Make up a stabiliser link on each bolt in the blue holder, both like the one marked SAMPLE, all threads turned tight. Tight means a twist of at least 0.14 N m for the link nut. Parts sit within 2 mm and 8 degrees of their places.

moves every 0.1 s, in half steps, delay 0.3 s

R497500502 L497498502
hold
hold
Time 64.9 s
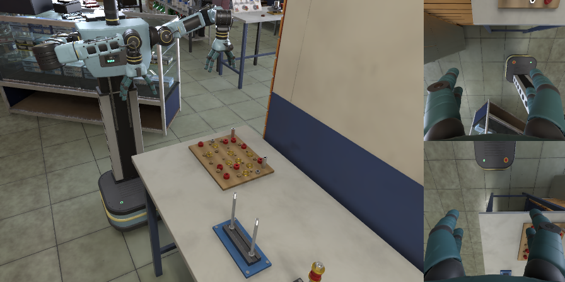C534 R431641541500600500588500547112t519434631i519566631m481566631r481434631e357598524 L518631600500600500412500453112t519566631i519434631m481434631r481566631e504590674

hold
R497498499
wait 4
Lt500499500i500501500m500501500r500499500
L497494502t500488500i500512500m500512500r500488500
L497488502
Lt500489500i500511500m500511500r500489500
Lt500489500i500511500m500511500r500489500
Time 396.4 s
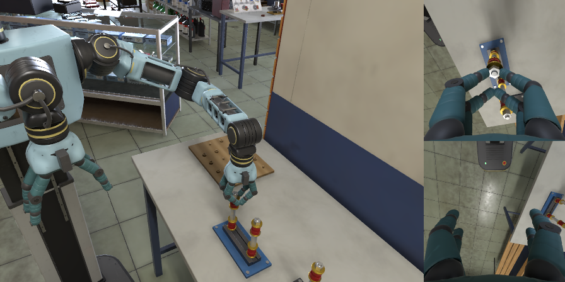C534 R440603353500600500574500567112t519434631i519566631m481566631r481434631e373560319 L526656406500600500600500501012t518514631i519486630m481494627r481506627e490599474

L484498508500590500500t500499500i500499500m500499500r500499500
L492498503500520500500t500502500i500498500m500498500r500502500
L502498496500446500500t500504500i500496500m500496500r500504500
L511498491500390500500t500504500i500496500m500496500r500505500
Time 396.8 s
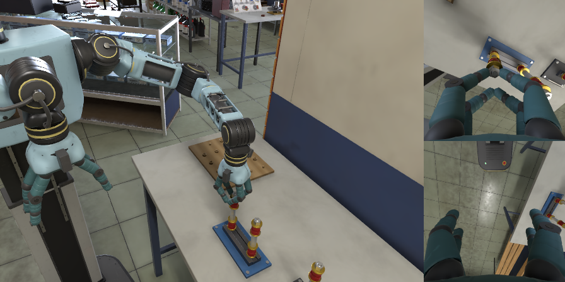C534 R440603353500600500574500567112t519434631i519566631m481566631r481434631e373560319 L523656407500600500577500436013t518514631i519485630m481494628r481506628e490597477

L518498491500358500500i500498500m500497500
L523498495500346500500i500499500m500495501r500505501e502512480
L523498499499342498500i500499500m500493502r500506502
L523498507501340497500m500493503r500507503
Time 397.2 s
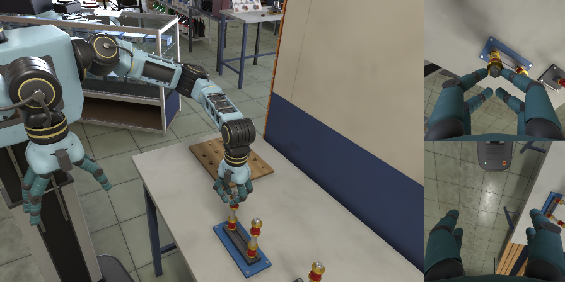C534 R440603353500600500574500567112t519434631i519566631m481566631r481434631e373560319 L523656407500600500591500458021t518519631i519482631m481490628r481510628e490597476

L519498511502340499500t500501500m500494502r500506502
L515498516500340500500
L513498520499340498500
L508498523499340498500m500498501
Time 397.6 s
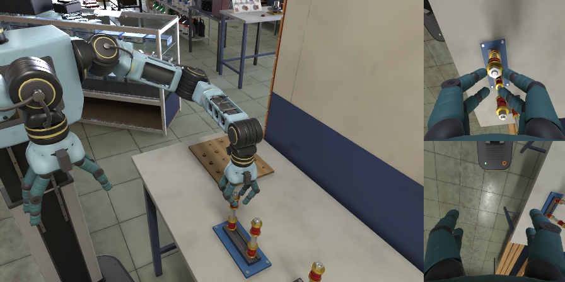C534 R440603353500600500574500567112t519434631i519566631m481566631r481434631e373561319 L528656407500600500591500541023t518519631i519481631m481483630r481516630e490599474

L504498526499338498500r500501501
L498498527500338500500
L493498526500338500500
L487498525500340500500
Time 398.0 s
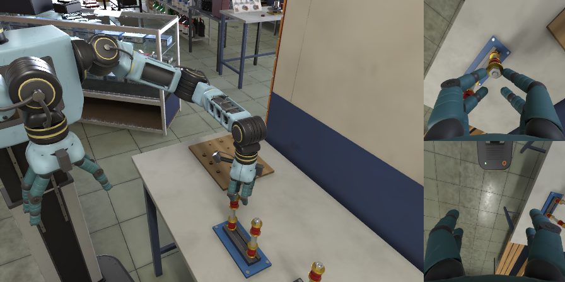C534 R440603353500600500574500567112t519434631i519566631m481566631r481434631e373561319 L530656410500600500516500599024t518520631i519480631m481480631r481519631e489601475

L482498521500340500500
L477498517500340500500
L474498512500340500500e490508514
L472500508500340500500e488512510
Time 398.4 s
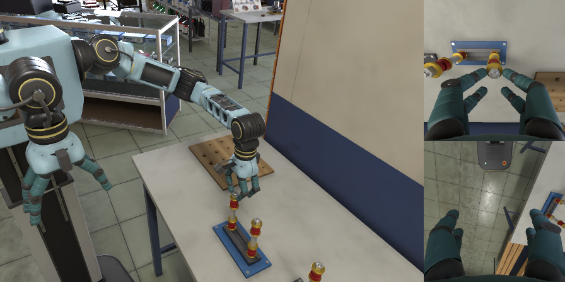C534 R440603353500600500574500567112t519434631i519566631m481566631r481434631e373561319 L529656414500600500435500576024t518520631i519480631m481480631r481520631e487603478

L472498504500340500500
L472498497500338500500
L473498491502338499500
L475498487502338499500
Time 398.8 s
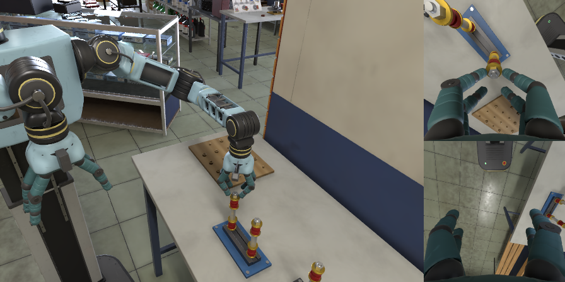C534 R440603353500600500574500567112t519434631i519566631m481566631r481434631e373561319 L526656415500600500400500510024t518520631i519480631m481480631r481520631e485604480

L478500483502340499500
L483500485499366498500t500495500i500504501m500506500r500494500
L488500489499410498500
Lt500495500i500504500m500506500r500494500
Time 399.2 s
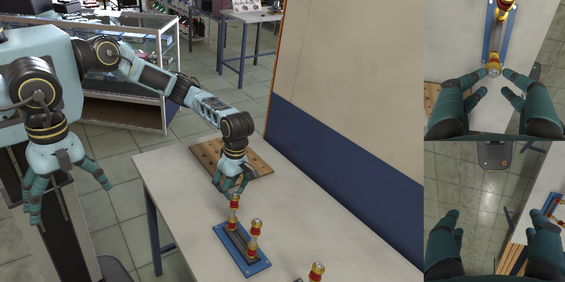C534 R440603353500600500574500567112t519434631i519566631m481566631r481434631e373560319 L522656414500600500437500423024t518520631i519480631m481480631r481520631e482610479

L496498498i500504499m500504499r500496499
Lt500493497i500512495m500511495r500488495
Lt500488494i500520491m500518491r500482491
hold
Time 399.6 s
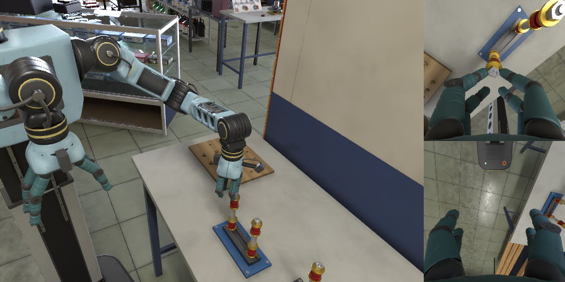C534 R440603353500600500574500567112t519434631i519566631m481566631r481434631e373560319 L521656412500600500471500404016t518516631i519483631m481486631r481514631e481613477

Lt500488496i500519492m500512495r500489495
L497496499500500500500t500488495i500520491m500512494r500488494
Lt500487495i500522490m500513494r500487494
Li500521491r500488494
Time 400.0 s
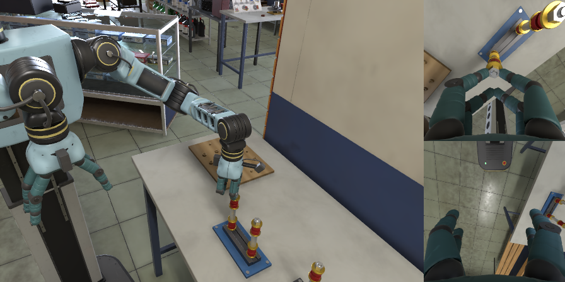C534 R440603353500600500574500567112t519434631i519566631m481566631r481434631e373560319 L521656412500600500471500404012t518514630i519485631m481494627r481505627e481613477

L498496504500526500500t500489496i500519492m500511495r500489495
L502496511500572500500m500510495r500490495
L508496516500616500500t500490496i500518493m500509496r500491496
L512496519500644500500t500491496i500517493m500508496r500492496
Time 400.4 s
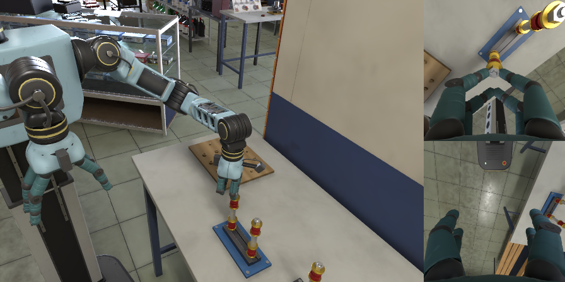C534 R440603353500600500574500567112t519434631i519566631m481566631r481434631e373560319 L521656412500600500469500405012t518513630i519485631m481494628r481505628e481613477

L517498515500654500500t500492497i500516494m500507497r500493497
L519498511500658500500i500515494m500506497r500494497
L522496505500660500500i500514494
L523496499500662500500t500493498m500505498r500495498
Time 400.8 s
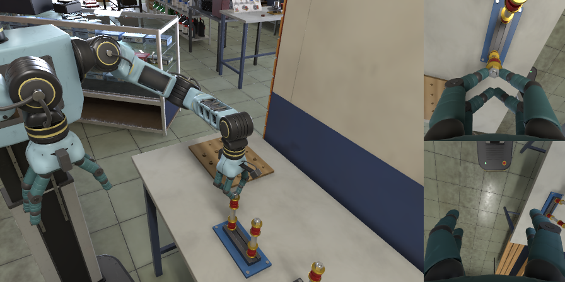C534 R440603353500600500574500567112t519434631i519566631m481566631r481434631e373560319 L523656415500600501416500446012t518513630i519485631m481494628r481506628e483608480

L522498493500662500500i500513495
L520498490500660500500
L516498485500660500500i500512495m500504498r500496498
L513498480500660500500t500493497i500511496
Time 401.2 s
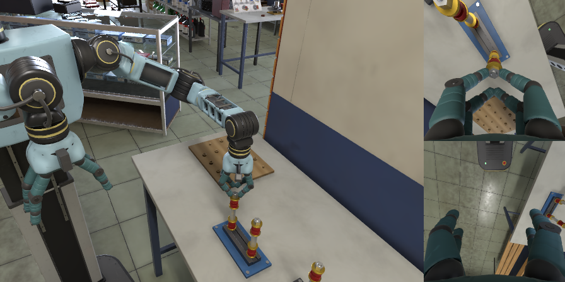C534 R440603353500600500574500567112t519434631i519566631m481566631r481434631e373560319 L526656416500600501402500518012t518514631i519485631m481494628r481506628e485605480

L508498476500662500500t500494498i500510496m500503499r500497499
L502498473500662500500m500502499r500498499
L497498473500662500500
L490498473501660502500m500503499r500497499
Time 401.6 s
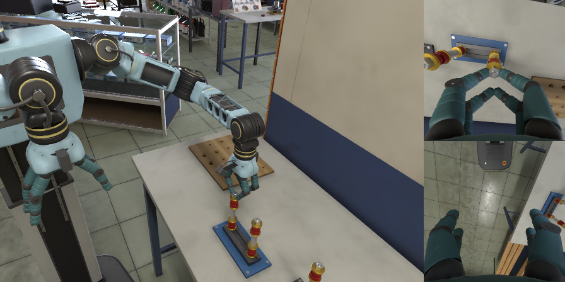C534 R440603353500600500574500567112t519434631i519566631m481566631r481434631e373560319 L530656413500600500451500587013t518514631i519485631m481493628r481506628e487602478

L487498475501660502500
L481498477500660500500
L477498482500660500500
L473498487500662500500i500509497m500502499r500498499
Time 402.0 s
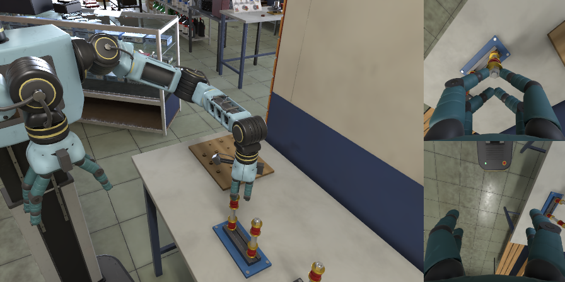C534 R440603353500600500574500567112t519434631i519566631m481566631r481434631e373560319 L530656409500600500535500594013t518515631i519486631m481493629r481506629e489601475

L471498492500662500500i500508497
L470498498500660500500
L469498503501660502500t500494498
L470498509501660502500
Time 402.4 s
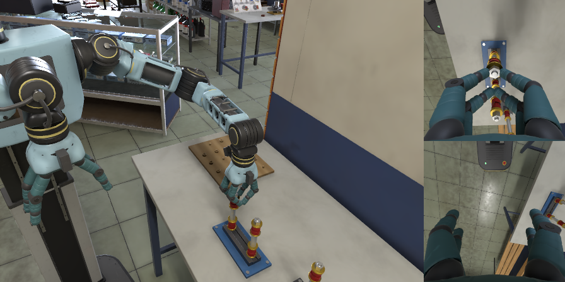C534 R440603353500600500574500567112t519434631i519566631m481566631r481434631e373560319 L527656406500600500597500523013t518515631i519486631m481493629r481507629e490599474

L476498511501636502500t500497499i500504499m500501500r500499500
L484498508500590500500t499500500i500501500m500500501r500500501
L492498503500520500500t500502500i500498500m500498500r500502500
L504498495500446500500t500504500i500496500m500496500r500504500
